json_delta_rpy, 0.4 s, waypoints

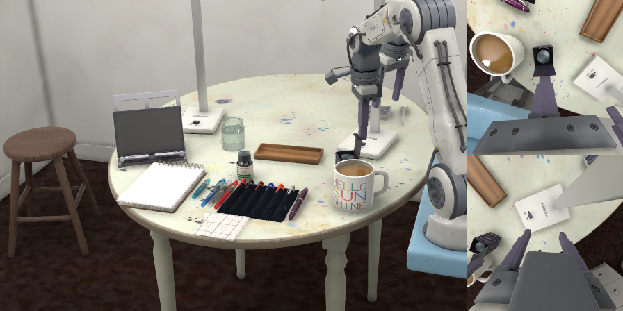R 512 -361 153, 13 -11 -99, -61 -79 1, 60. L 537 -174 131, 0 0 -100, 47 -88 0, 0. Camera 239 1453 873, 33 -84 -43, -94 -34 -5

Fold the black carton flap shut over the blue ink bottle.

{"left": {"position": {"x": 23.8, "y": 13.0, "z": -10.2}, "rotation": {"roll": 0.0, "pitch": -0.1, "yaw": 0.0}}}
